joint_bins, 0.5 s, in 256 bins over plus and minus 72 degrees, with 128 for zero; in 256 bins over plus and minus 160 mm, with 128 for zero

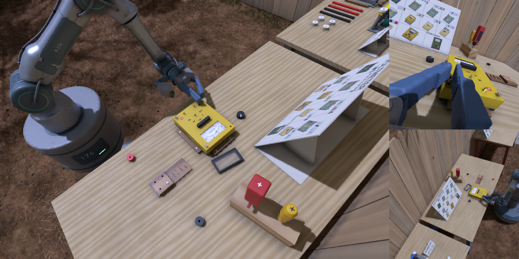R joints -79 51 112 -98 81 -18, 367 480 71, 99 0 -11, 0 -100 3, 7. Torso joints 100. Base. Camera 837 185 697, -49 25 -84, 62 78 -13

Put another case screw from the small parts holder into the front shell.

128 130 127 128 128 129 13 128 128 128 128
